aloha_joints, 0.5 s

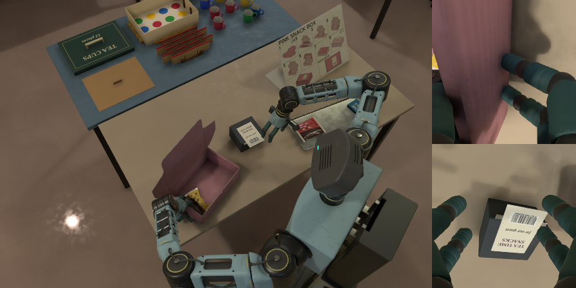R joints 87 86 -98 128 84 -72 -41, 386 -302 910, 12 12 -99, 12 98 13, 70, tips 19 -43 131, 19 43 131, -19 43 131, -19 -43 131. L joints 77 41 -106 80 103 -52 -59, 515 160 787, 1 -35 -94, -1 94 -35, 4, tips 18 4 127, 19 -17 129, -19 -17 129, -19 3 127. Torso joints 695. Base. Camera 43 522 2224, 33 -41 -85, -81 -59 -2
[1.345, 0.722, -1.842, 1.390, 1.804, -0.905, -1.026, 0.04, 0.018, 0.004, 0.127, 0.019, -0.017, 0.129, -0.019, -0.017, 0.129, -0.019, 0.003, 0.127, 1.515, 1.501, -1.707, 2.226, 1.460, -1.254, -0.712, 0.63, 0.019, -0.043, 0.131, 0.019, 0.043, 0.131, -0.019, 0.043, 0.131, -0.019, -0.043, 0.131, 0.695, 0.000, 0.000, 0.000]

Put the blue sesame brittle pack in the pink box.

[1.323, 0.715, -1.826, 1.375, 1.800, -0.903, -1.036, 0.00, 0.018, -0.007, 0.122, 0.019, 0.005, 0.119, -0.019, 0.005, 0.119, -0.019, -0.015, 0.117, 1.513, 1.991, -1.762, 2.214, 1.495, -1.270, -1.142, 0.63, 0.019, -0.043, 0.131, 0.019, 0.043, 0.131, -0.019, 0.044, 0.131, -0.019, -0.043, 0.131, 0.698, 0.000, 0.000, 0.000]
